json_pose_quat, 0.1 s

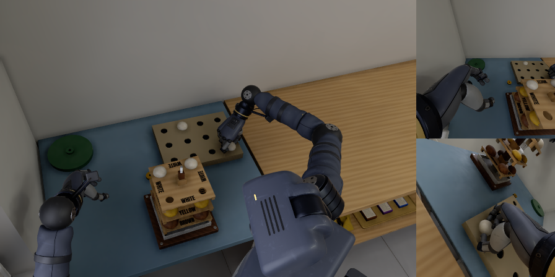R 464 -444 25, 0 0 -100, 4 100 0, 20, tips 17 22 106, 17 70 107, 6 44 67, -9 40 60, -21 40 55. L 546 79 271, -15 -57 -81, -97 26 0, 40, tips 15 -19 124, 24 -74 126, 6 -74 125, -10 -40 66, -21 -39 60. Base. Camera -2 390 1199, 36 -53 -77, -78 -63 7
{"right": {"position": [0.464, -0.444, 0.025], "rotation": [0.001, 0.020, 1.000, 0.001], "gripper": 0.020, "thumb": [0.017, 0.022, 0.106], "index": [0.017, 0.070, 0.107], "middle": [0.006, 0.044, 0.067], "ring": [-0.009, 0.040, 0.060], "little": [-0.021, 0.040, 0.055]}, "left": {"position": [0.546, 0.079, 0.271], "rotation": [0.246, 0.579, -0.754, 0.190], "gripper": 0.040, "thumb": [0.015, -0.019, 0.124], "index": [0.024, -0.074, 0.126], "middle": [0.006, -0.074, 0.125], "ring": [-0.010, -0.040, 0.066], "little": [-0.021, -0.039, 0.060]}, "base": [0.000, 0.000, 0.000]}

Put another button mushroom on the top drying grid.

{"right": {"position": [0.464, -0.445, 0.024], "rotation": [0.000, 0.019, 1.000, 0.000], "gripper": 0.005, "thumb": [0.017, 0.028, 0.105], "index": [0.018, 0.063, 0.106], "middle": [0.006, 0.044, 0.064], "ring": [-0.009, 0.041, 0.057], "little": [-0.021, 0.041, 0.052]}, "left": {"position": [0.547, 0.079, 0.270], "little": [-0.021, -0.039, 0.059]}}
